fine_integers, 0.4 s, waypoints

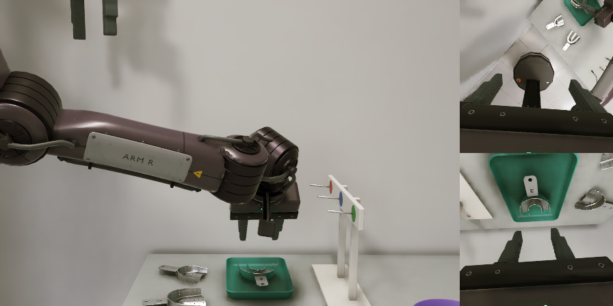R 649 -200 95, 38 51 -77, -80 60 0, 46. L 444 2 450, 0 0 -100, 0 -100 0, 110. Camera 59 -816 368, 64 75 -15, 76 -65 0
64856,-20024,9507,-11170,22317,3991,4641,44409,151,44961,-31395,8,28,11000

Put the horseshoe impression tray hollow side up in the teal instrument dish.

done
